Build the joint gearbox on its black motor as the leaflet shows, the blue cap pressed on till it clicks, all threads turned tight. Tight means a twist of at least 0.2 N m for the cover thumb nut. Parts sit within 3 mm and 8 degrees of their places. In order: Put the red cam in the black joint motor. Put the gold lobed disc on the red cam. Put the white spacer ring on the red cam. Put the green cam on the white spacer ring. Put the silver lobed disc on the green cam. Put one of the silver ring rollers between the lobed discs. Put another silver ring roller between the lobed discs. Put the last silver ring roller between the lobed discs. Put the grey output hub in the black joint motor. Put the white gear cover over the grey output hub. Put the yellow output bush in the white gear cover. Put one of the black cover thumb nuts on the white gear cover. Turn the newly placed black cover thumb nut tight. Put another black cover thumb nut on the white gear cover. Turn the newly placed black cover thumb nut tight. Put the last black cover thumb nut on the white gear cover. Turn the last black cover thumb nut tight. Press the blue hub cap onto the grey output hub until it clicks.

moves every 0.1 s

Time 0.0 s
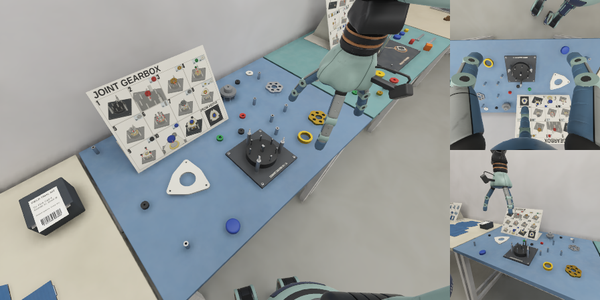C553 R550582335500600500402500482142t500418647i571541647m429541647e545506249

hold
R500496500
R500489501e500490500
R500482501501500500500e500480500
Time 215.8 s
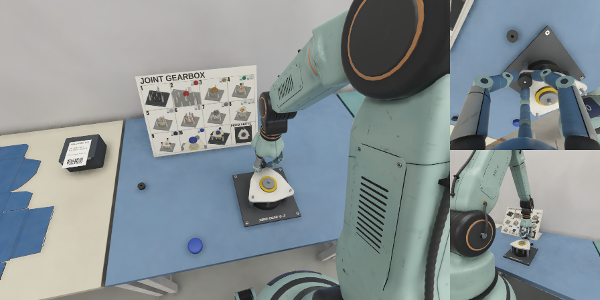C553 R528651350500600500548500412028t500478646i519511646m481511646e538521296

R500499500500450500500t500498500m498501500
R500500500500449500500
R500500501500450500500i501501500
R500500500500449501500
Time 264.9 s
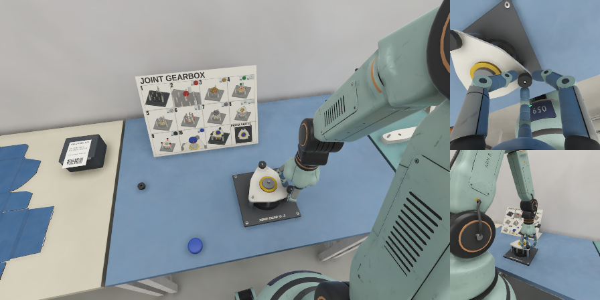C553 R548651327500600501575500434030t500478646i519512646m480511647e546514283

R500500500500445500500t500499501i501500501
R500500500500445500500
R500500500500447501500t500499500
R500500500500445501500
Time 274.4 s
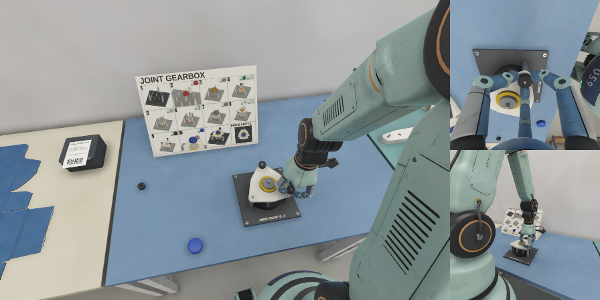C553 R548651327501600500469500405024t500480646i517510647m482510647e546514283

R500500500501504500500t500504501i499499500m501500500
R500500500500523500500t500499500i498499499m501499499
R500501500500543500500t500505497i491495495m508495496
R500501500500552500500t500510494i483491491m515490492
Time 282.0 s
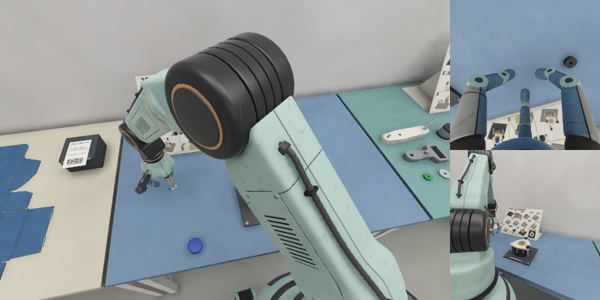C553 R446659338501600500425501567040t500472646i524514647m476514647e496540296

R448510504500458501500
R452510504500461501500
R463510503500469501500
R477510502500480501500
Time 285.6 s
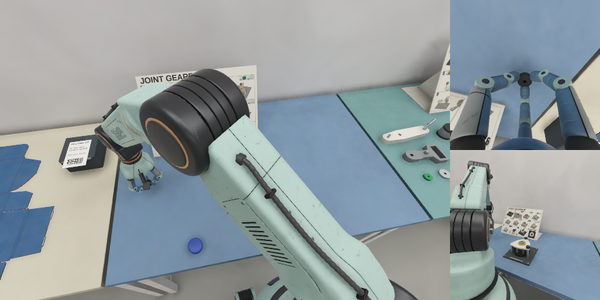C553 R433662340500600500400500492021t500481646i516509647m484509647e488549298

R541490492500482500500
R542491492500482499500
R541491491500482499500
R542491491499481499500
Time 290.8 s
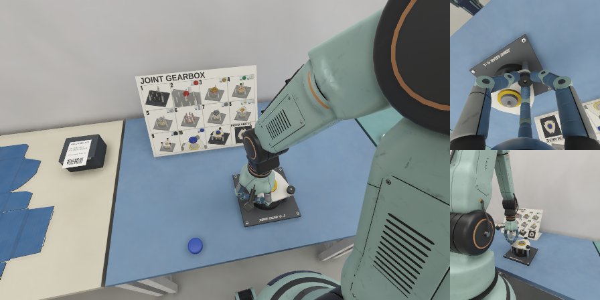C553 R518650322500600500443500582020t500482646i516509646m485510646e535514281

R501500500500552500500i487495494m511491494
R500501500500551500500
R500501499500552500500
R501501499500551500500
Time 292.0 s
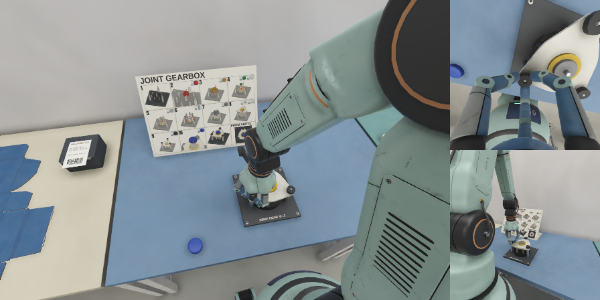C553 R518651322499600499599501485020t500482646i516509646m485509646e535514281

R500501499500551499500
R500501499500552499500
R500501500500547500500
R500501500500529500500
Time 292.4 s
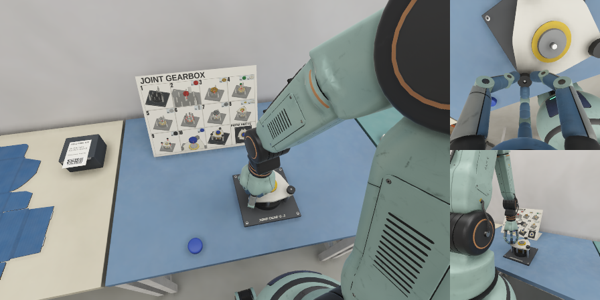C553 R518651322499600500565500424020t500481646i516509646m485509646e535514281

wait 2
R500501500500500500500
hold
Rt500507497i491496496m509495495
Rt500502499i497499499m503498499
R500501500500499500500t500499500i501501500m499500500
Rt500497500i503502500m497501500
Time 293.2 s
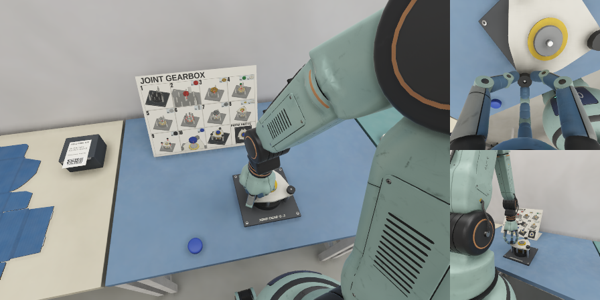C553 R518651322499600500562500421023t500480646i517510646m484509647e535514281

R500501500500495500500t500496500i503502500m497502500
R500500500500477500500
R500500500501457500500t500499500i502501500m497502500
R500500500501448500500
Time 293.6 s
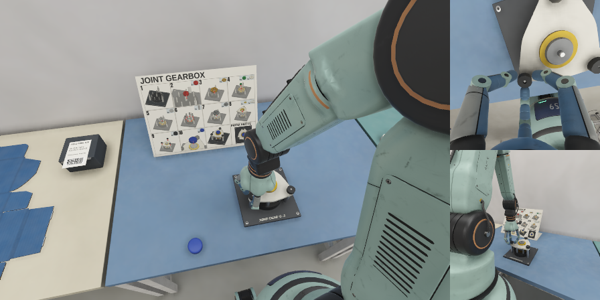C553 R518651322500600500589500455029t500477646i519511646m481511647e535514281

R500500500500445500500t500499500
R500500501500446500500i501501500
R500500501500445500500
R500500500500445500500
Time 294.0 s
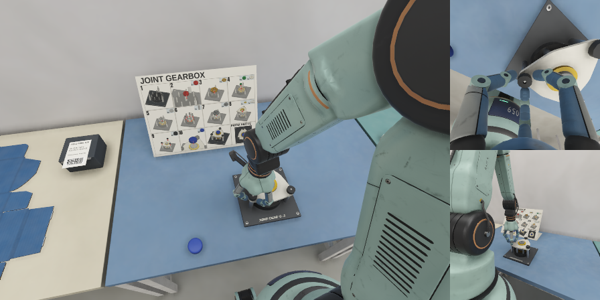C553 R518651322500600500594500534032t500476646i520512646m479512647e535514281

R500500500500445501500
R501500500500445501500
R501500500500446500500
R500500500500445500500
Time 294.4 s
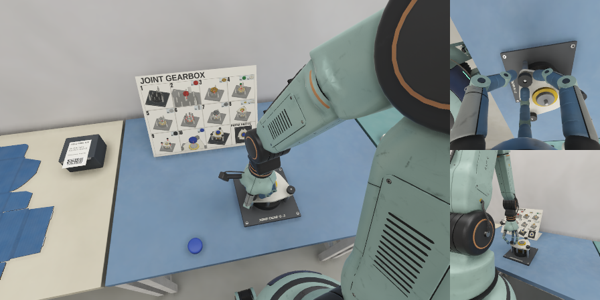C553 R518651322500600500538500592032t500476646i520512646m479512647e535514281

R499500500500446500500
R500500500500446500500
R500500500500446500500
R500500500499445500500
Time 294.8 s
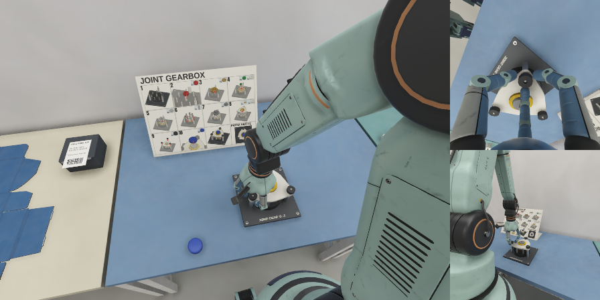C553 R518651322500600500459500591032t500476646i520512646m479512647e535514281

R500500500499446500500
R500500500500445500500
R500500500500445500500
R500500500500447500500
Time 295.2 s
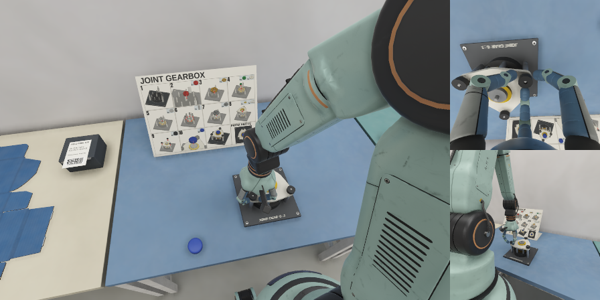C553 R518651322500600499405501531032t500476646i520512646m479512647e535514281

R500500500500447500500
R500500500500446500500
R500500500500445500500
R500500500500445501500
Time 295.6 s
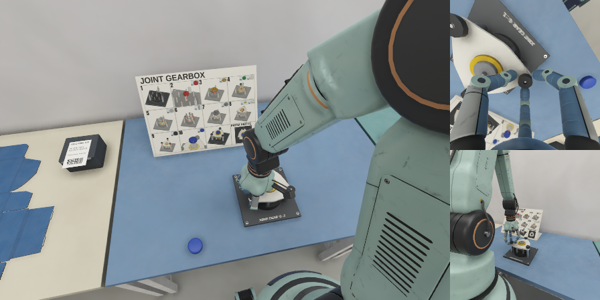C553 R518651322501600500413500451032t500476646i520512646m479512647e535514281

R500500500500447501500
R500500500500446500500
R500500500500446500500
R500500500500445500500
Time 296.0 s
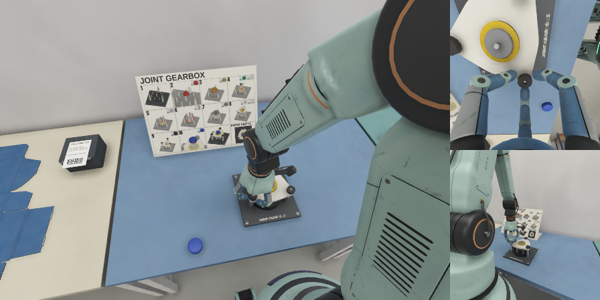C553 R518651322500600500475500403032t500476646i520512646m479512647e535514281

R500500500500449500500t500504500i496498500m504498500
R500500500500469500500
R500500500500488500500i496497500m504498500
Rt500504500i496497500m504497500
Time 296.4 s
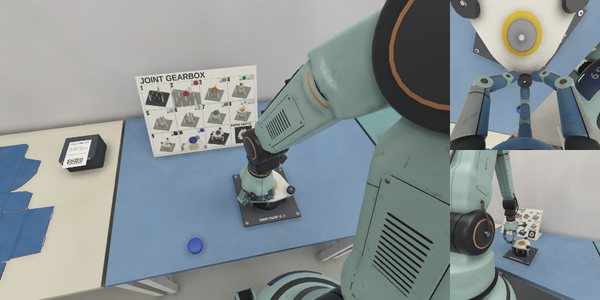C553 R518651322501600500514500401024t500480646i517510646m482510647e535514281

R500500500500505500500i496497500m501500500
R500500500500524500500t500499500i500499500m501499499
R500500500500544500500t500502499i495497498m506497497
R500501500500553500500t500506497i491496495m510493495
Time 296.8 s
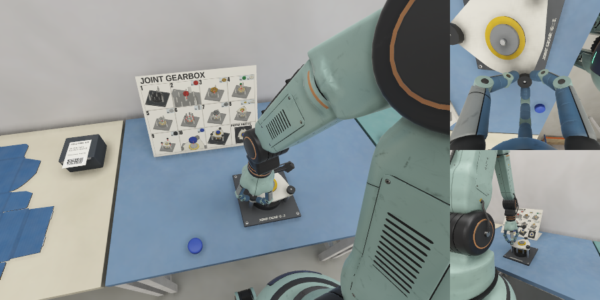C553 R518651322500600500469500405022t500480646i516508647m484510647e535514281

R500501500500553500500t500510496i487495493m513491493
R500500500500554499500m512491494
R500500500500555499500
R500500500500554500500
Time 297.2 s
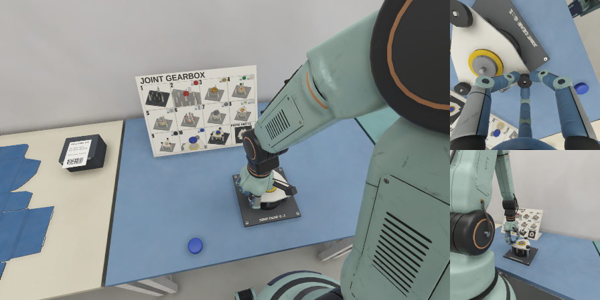C553 R518651322501600500410500457020t500482646i515508646m484510646e535514281

R501500500500554500500
R501500501500556500500
R500500501500555500500
R500500500500554500500
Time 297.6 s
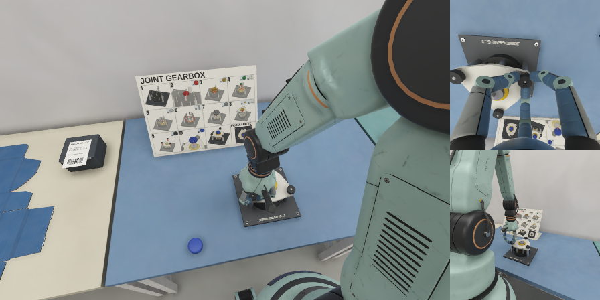C553 R518651322500600500407500537020t500482646i516509646m484510646e535514281

R501500500500554499500
R501500500500555499500
R500500500500554500500
R501500500500555500500t500507497i487496494m510490494
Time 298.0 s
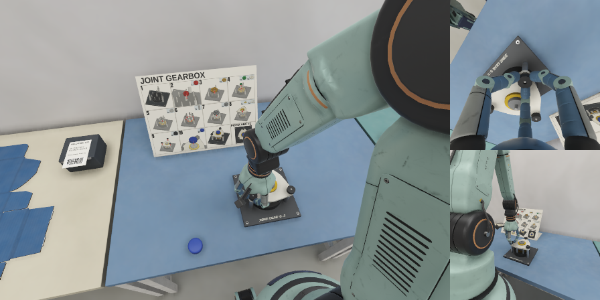C553 R518651322500600500464500593020t500482646i516508646m485510646e535514281

R501500500500554500500
R501500500500554500500
R501500500500555500500
R501500500500555500500
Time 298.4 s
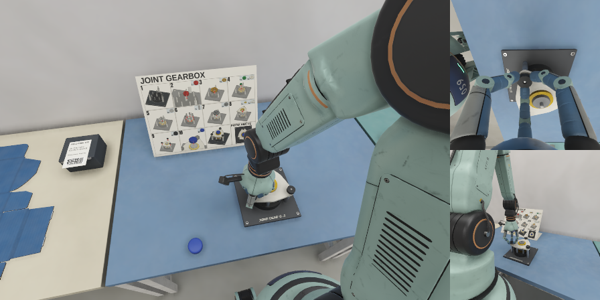C553 R518651322500600500544500590020t500481646i515509646m484509646e535514281

R501500499500555500500
R501500499500554500500
R501500499500554500500
R500500499500555500500
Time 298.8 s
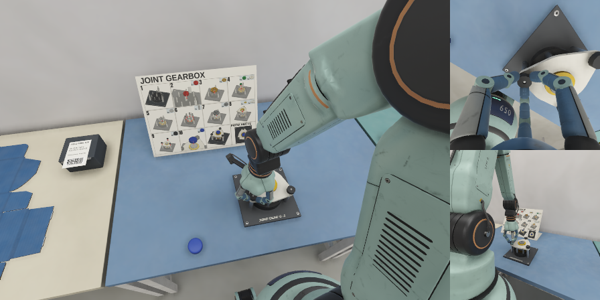C553 R518651322499600500596501528020t500481646i515509646m484508646e535514281

R500500499500555500500
R500500499500554499500
R500500499500555499500
R500500500500554500500t500509496i488496495m511493494
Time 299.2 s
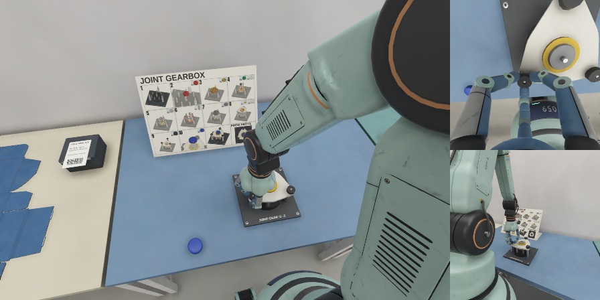C553 R518651322500600500586500450020t500481646i515509646m484508646e535514281

R500500500500550500500
R500500500500532500500
R500500500500511500500
hold
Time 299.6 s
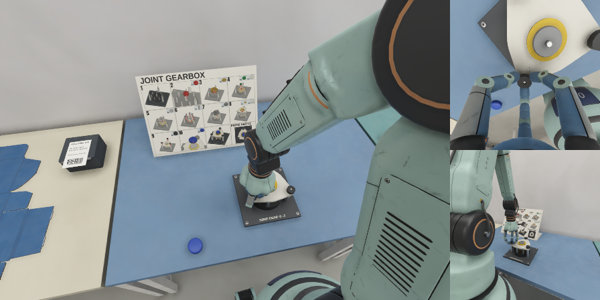C553 R518651322500600500560500420020t500481646i515509646m484509646e535514281

hold
Rt500506497i492497496m509494495
R500500500500499500500t500502499i497499499m503498499
Rt500499500i501501500m499500500
R500500499500496500500t500497500i503502500m497502500
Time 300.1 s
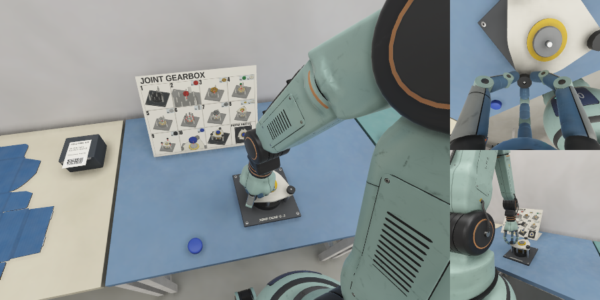C553 R518651322500600500561500421023t500480646i516510646m482509647e535514281

R500500500500477500500t500496500i503502500
R500500500500457500500
R500500500500448500500t500499500i502501500m498501500
R500500500500446500500i502501500m499501500
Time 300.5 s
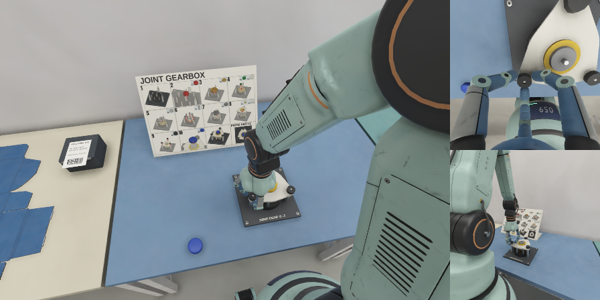C553 R518651322500600500596500473029t500477646i518511646m480511647e535514281

R500500500500446500500t500500501i502501500m499501500
R500500500500445501500
R500500500500446501500t500499500
R500500500500445500500t500499500
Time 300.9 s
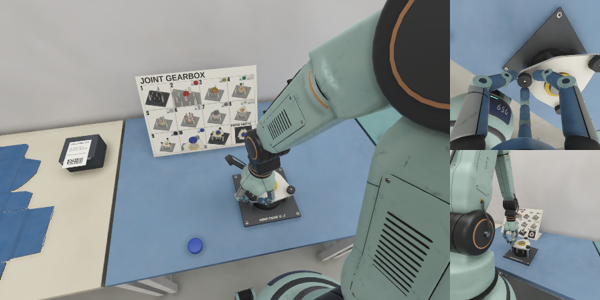C553 R518651322499600500585500553031t500477647i520512646m479512647e535514281

R500500500500445500500
R500500500500446500500
R500500500500446500500
R500500500500445500500
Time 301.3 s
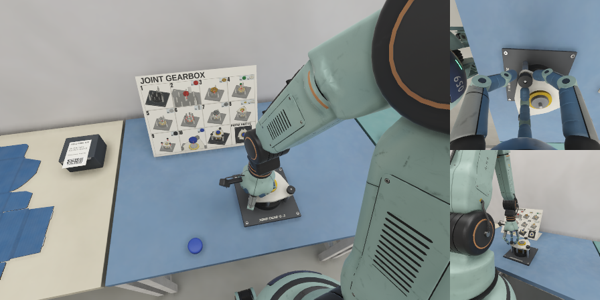C553 R518651322500600500519500598032t500476647i520512646m479512647e535514281

R500500500500445500500
R500500500499446500500
R500500500499446500500
R500500501500446501500
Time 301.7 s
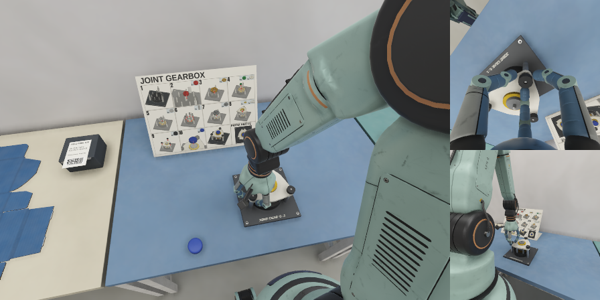C553 R518651322500600499440500580032t500476647i520512646m479512647e535514281

R500500500500446501500
R500500500500446500500
R500500500500446500500
R500500500500446500500
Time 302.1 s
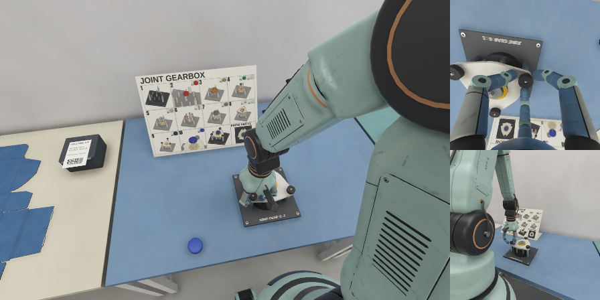C553 R518651322500600499401500512032t500476647i520512646m479512647e535514281

R500500500500446500500
R500500500500444500500
R500500500500445500500
R500500500500445500500
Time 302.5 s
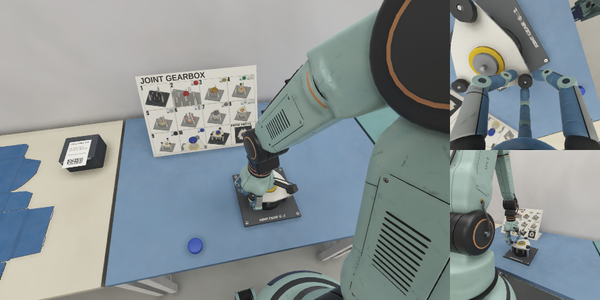C553 R518651322501600500425500434032t500476647i520512646m479512647e535514281

R500500500500445500500
R500500500500446500500
R500500500500446501500
R500500500500450501500t500505500i497498500m504498500
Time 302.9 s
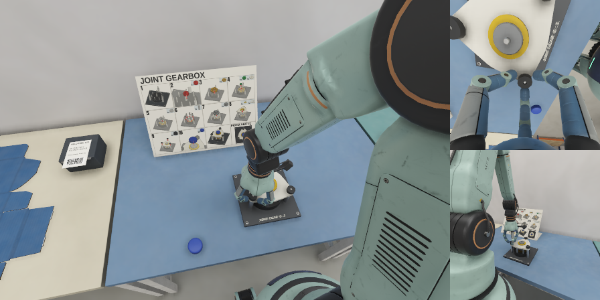C553 R518651322500600500496500400032t500476647i520512646m479512647e535514281

R500500500500468500500
Rt500505500i497498500m504498500
Rt500505500i497498500m505498500
R500500500500504500500t500501500i497498501m501500500
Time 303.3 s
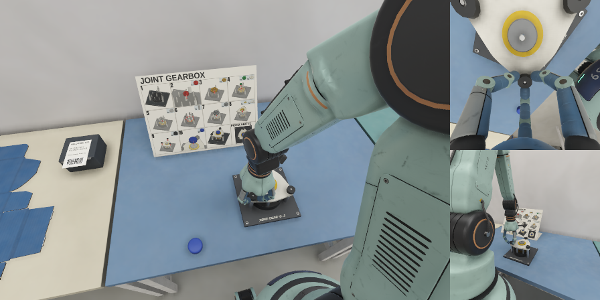C553 R518651322501600500514500401023t500481647i517510646m483510647e535514281

R500500500500523500500i497498501
R500500500500544500500t500504498i498499499m504497498
R500501500500554500500t500508497i493497496m509494496
R500501500500554500500t500512495i489495493m513491493
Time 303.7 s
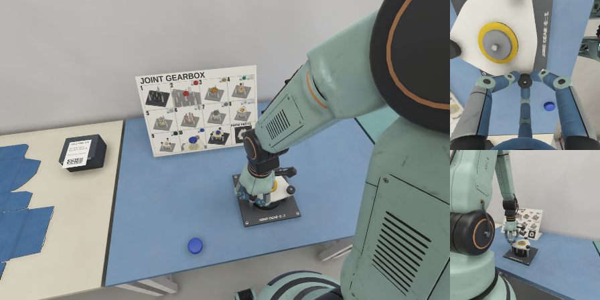C553 R518651322500600500452500412021t500482647i516509646m484510647e535514281

R500500500500554499500i488494493m513491493
R500500500500555499500
R500500500500555500500
R500500500500555500500
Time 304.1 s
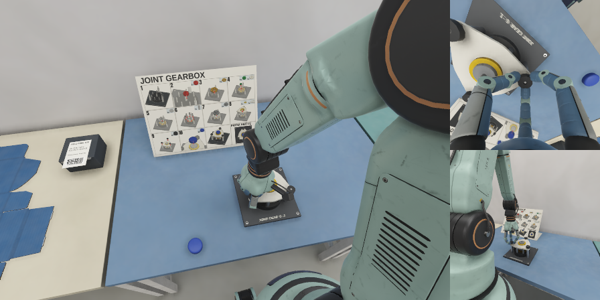C553 R518651322500600500403500476020t500482647i516509646m484510646e535514282

R500500500500555500500
R500500500500554500500
R500500500500555500500
R500500500500555500500i488495494m511490493
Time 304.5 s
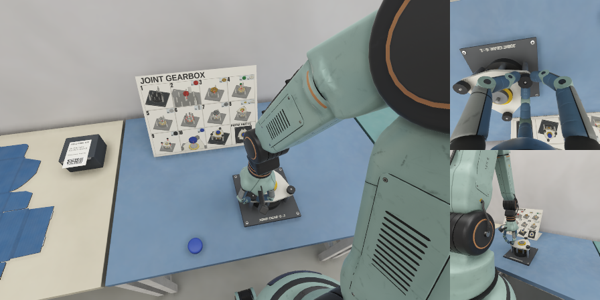C553 R518651322500600500416500554020t500482647i516509646m485510646e535514282

R500500500500554500500
R500500500500555500500
R501500500500555500500
R501500500500555500500
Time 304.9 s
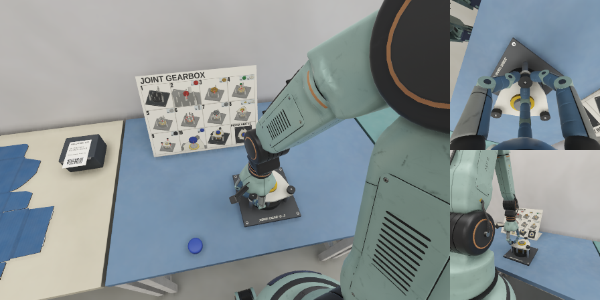C553 R518651322500600500483500598020t500482647i516509646m484509646e535514281

R501500500500555500500
R501500500500555500500
R501500500500555500500
R501500500500555500500
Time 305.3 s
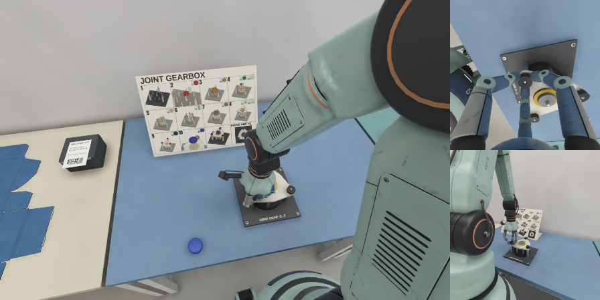C553 R518651322499600500561500579020t500482647i516509646m485509646e535514281

R501500500500556500500
R501500500500554500500m511492494
R501500500500555499500
R501500500500554499500
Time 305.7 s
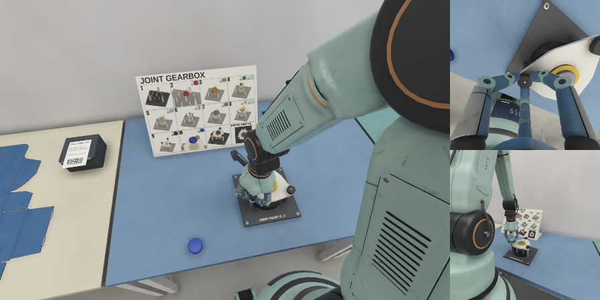C553 R518651322500600500599500510020t500482647i516509646m484509646e535514281

R501500500500554500500
R501500500500555500500
R501500500500555500500
R500500500500552500500
